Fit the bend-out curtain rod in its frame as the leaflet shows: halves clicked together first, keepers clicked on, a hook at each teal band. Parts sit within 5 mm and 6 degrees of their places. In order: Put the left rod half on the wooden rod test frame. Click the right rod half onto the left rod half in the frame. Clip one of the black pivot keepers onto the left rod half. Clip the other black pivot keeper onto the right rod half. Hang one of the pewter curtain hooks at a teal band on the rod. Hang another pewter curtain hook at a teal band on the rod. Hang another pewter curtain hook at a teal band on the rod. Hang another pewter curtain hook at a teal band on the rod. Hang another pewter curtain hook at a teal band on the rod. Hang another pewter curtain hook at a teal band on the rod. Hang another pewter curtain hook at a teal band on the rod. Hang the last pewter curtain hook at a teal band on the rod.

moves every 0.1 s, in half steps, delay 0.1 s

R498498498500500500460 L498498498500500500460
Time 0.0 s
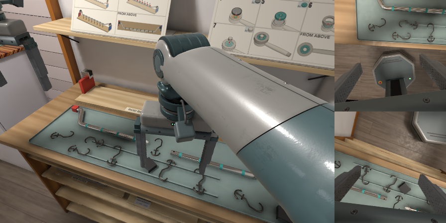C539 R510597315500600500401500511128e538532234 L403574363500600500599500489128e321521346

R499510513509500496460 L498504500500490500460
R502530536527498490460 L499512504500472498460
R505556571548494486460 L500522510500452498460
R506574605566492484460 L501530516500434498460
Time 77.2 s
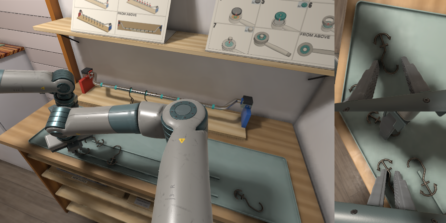C539 R418649367474589537582500557016e517573325 L398651390475597500499500600050e343568348

L502500498500500500460
L502500498500500500460
L500500498500500500490
R502494500 L500496498500500500490
R508474500500502500500 L502476500500500500490
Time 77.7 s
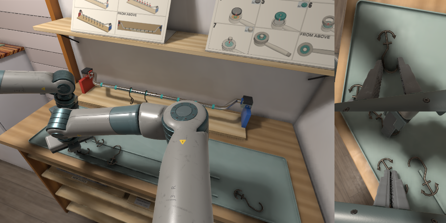C539 R417650367473589537582501557003e517574325 L398652390475597500499500600033e343569348

R522450506500504500500 L503454505500504500500
R565442517500510502500 L516440529500526500500
R609452532500518502500 L528444555500550498500
R642472546498524502500e603486474 L533462571500570500500
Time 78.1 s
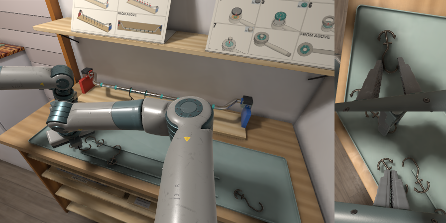C539 R421643369474589538583500555003e521570324 L398646392476597500504501600033e343566348

R656486553498528502500e604494470 L531482569500578500500
R656496553498528500500e597496467 L525496560502582500500
R656500551500530498500 L521502553502578500500
R654500551499528496500 L516514537502560500500
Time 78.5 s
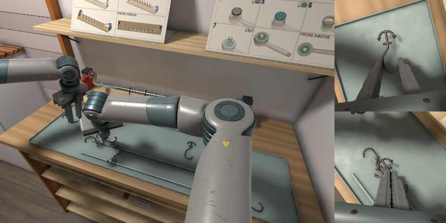C539 R448640378479589541591503541003e540568319 L404642405479597510548501588033e348565350

R647502549501526496500 L513526524502540502500
R617514539502520498500 L508524510502520502500
R579526524502514498500
R539522510
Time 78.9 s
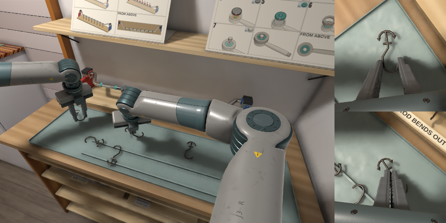C539 R471641386487589543596501528003e554569313 L406645410482597517571501571033e349568350

hold
R504500499
hold
hold
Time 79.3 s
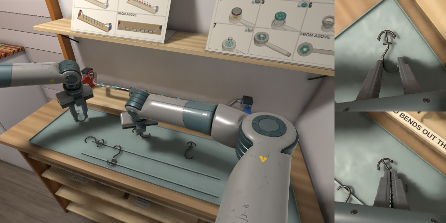C539 R479644389489589544597500523003e556571312 L406646410483597517572501569033e349568350

R500512498 L502512498500500498500e507502503
R500526498 L502526498e505510503
R500532498 L500530498
R500524498 L500526498
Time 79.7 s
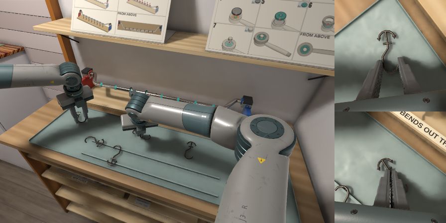C539 R479647389489589544597500523003e556573312 L406649410483597517572500569033e349568350

R502514498 L502514498
R502504498500500500513 L502504498500500500517
R502500498
L502498498
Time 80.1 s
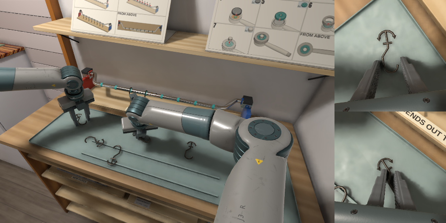C539 R479650389489589544597500523016e556575313 L406652411483597517572500569050e349570351

hold
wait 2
R496470491499494496500e492476502 L499474496502506502500
R490446484498482490500 L499450496507514505510
R480434472493460477500 L496440499516534509500
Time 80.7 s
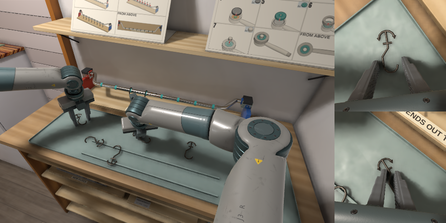C539 R478649389490589544597500524016e555574313 L406651411483597517573500569050e349570351

R471444459491440465500 L494452501525554513500
R468456456489428455500 L495474505532566516500
R473466459488424453500 L499490506536566517500
R480476463488422453500 L503502503532556514500
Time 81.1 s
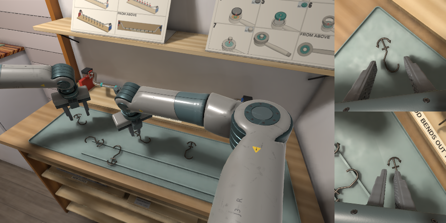C539 R474639383494593537583484554016e550563314 L405642411484592535589498545060e342565347

R487484468488420453500 L505506503523542512500
R492490471488420453500 L506504501513524505500
R492496473486420454500
R492502473486420454500
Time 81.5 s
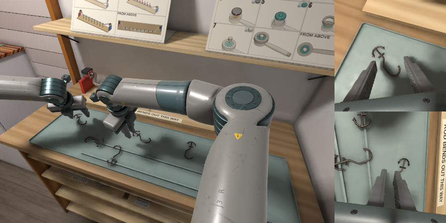C539 R471636377506595530540471587016e540557316 L406643412490584553598500518060e336567344

R490508471487420456500e445482512
R485514468487420456500
R480518465485420456500
R471522461485422456500
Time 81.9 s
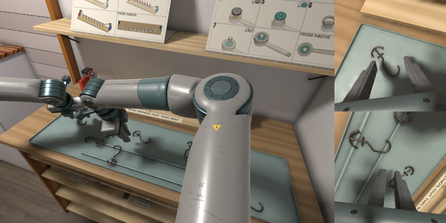C539 R469637373517595528492473596016e531553318 L406644412491584553599500517060e336568344

R467526458485426456500
R463524459488438464500
R468520466490452473500
R481512477495472485500
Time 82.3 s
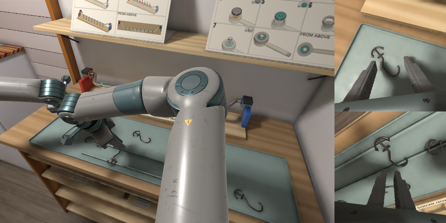C539 R463642366530590530439493579016e519552320 L406644412491584553599500517060e336568344

R492504490
L502498498
hold
hold
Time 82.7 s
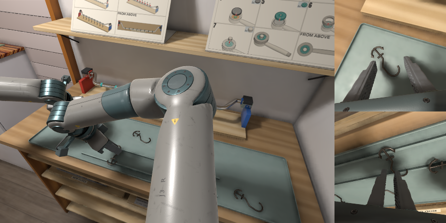C539 R460644363532589532430500571016e515552321 L406644412491584553599500517060e336568344

R499512496500500500500 L500512502500514502500e493504497
R500524498 L499528506500526502500e482512492
R500530498 L499538506500528502500
R500524498 L499536504500520500500
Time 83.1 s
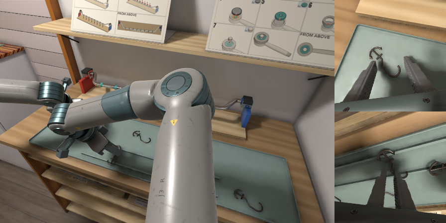C539 R460646363532589532430500571016e514553321 L406646413494584554599500510060e334568343

R502514498 L502522502
R502504498500500500484 L502508500502504500460
L503502497500502500460
L502502498500502500460
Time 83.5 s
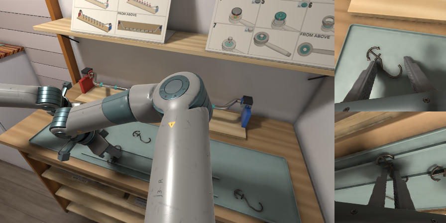C539 R460649363532589532430500571004e514556322 L406651414499584555600500501047e332571342

L500502498500500500490
R502494500 L500502498500500500490
R506474501500506502500 L500502498500500500490
R513452505501514506500
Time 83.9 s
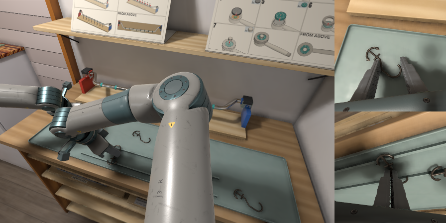C539 R460649363532589532430500571003e514556322 L406651414500584555600500500045e332571342

R532446514505536513500
R550454522507558521500 L500498498
R559462526509576525500 L502476498
R559468528509582525500e542500493 L512448499499498494500
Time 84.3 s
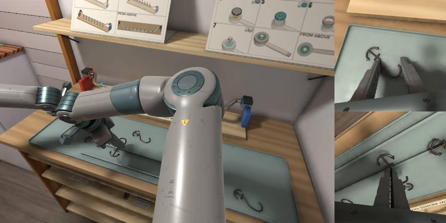C539 R466640367531591526450492586003e519552320 L406651414500584555600500500045e332571342

R556472525509584523500e535498493 L554426503494494473500
R552476524509584523500 L599420504489490449500
R550482522507584521500 L640426505483488430500
R545488521507584521500 L660434505477488421500e526518519
